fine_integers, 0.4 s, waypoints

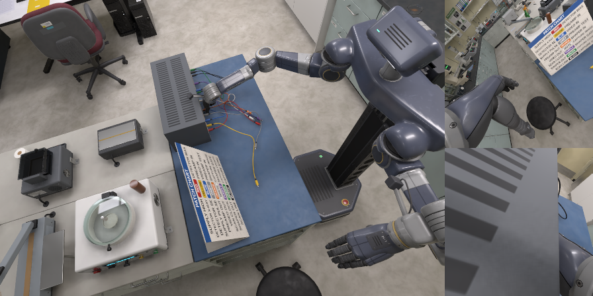R 643 -402 896, 23 18 -96, -11 -97 -21, 0, tips 15 36 106, 18 56 108, 6 45 62, -10 43 56, -22 42 51. L 375 432 1261, 0 0 -100, -100 0 0, 96, tips 15 12 123, 21 -106 124, 4 -106 125, -13 -107 122, -28 -104 102. Base. Camera 639 438 1994, -2 -47 -88, -96 26 -12
64282,-40184,89631,-29198,1949,-3281,0,1538,3585,10587,1849,5616,10824,646,4521,6225,-1018,4336,5624,-2175,4166,5092,37514,43162,126102,22204,-22211,1,9600,1503,1203,12307,2109,-10569,12422,400,-10623,12529,-1252,-10690,12155,-2811,-10439,10221,0,0,0

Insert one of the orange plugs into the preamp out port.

65360,-39864,89572,-29176,1835,-3324,0,1938,5385,9487,2249,3816,9624,648,4447,6245,-1069,4315,5546,-2064,3985,5256,37649,43232,126040,22206,-22206,0,9600,1503,1203,12307,2109,-10569,12422,400,-10623,12529,-1251,-10690,12154,-2811,-10439,10221,-3,0,-1
